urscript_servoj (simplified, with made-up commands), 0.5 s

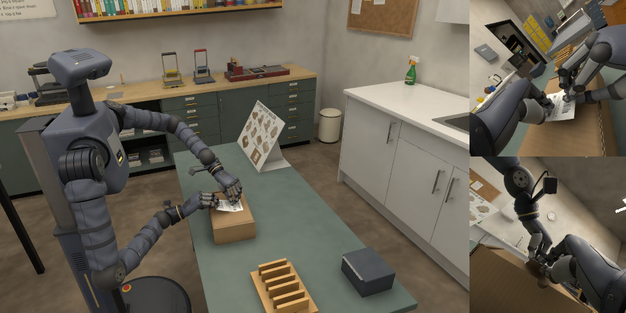R joints 2 25 -63 107 -94 -59 102, 447 -32 913, 90 10 -41, 41 5 91, 5, tips 15 35 125, 21 54 127, 4 55 124, -12 54 121, -28 53 109. L joints 59 36 -88 101 43 -23 22, 517 -21 895, 19 -31 -93, -48 80 -36, 0, tips 12 -46 121, 21 -51 126, 4 -53 125, -13 -51 121, -27 -53 109. Torso joints 747. Base. Camera 395 -1054 1664, 12 87 -47, 98 -17 -6
right: servoj([0.0362, 0.4290, -1.0910, 1.8649, -1.6451, -1.0279, 1.7876])
right: rq_move(242)
right: set_thumb([0.015, 0.035, 0.125])
right: set_index([0.021, 0.054, 0.127])
right: set_middle([0.004, 0.055, 0.124])
right: set_ring([-0.012, 0.054, 0.121])
right: set_little([-0.028, 0.053, 0.109])
left: servoj([1.0357, 0.6241, -1.5367, 1.7595, 0.7542, -0.3951, 0.3817])
left: rq_move(255)
left: set_thumb([0.012, -0.046, 0.121])
left: set_index([0.021, -0.051, 0.126])
left: set_middle([0.004, -0.053, 0.125])
left: set_ring([-0.013, -0.051, 0.121])
left: set_little([-0.027, -0.053, 0.109])
set_torso([0.747])
set_base([0.000, 0.000, 0.0000])

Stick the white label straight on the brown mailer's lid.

right: servoj([0.0290, 0.4322, -1.0905, 1.8804, -1.6423, -1.0286, 1.7770])
right: rq_move(191)
right: set_thumb([0.015, 0.024, 0.124])
right: set_index([0.021, 0.064, 0.126])
right: set_middle([0.004, 0.063, 0.125])
right: set_ring([-0.012, 0.064, 0.122])
right: set_little([-0.028, 0.066, 0.109])
left: servoj([1.0292, 0.6127, -1.5530, 1.7318, 0.7621, -0.3891, 0.3739])
left: set_thumb([0.016, -0.047, 0.122])
left: set_index([0.020, -0.046, 0.124])
left: set_middle([0.004, -0.049, 0.124])
set_torso([0.746])
set_base([0.000, 0.000, -0.0003])
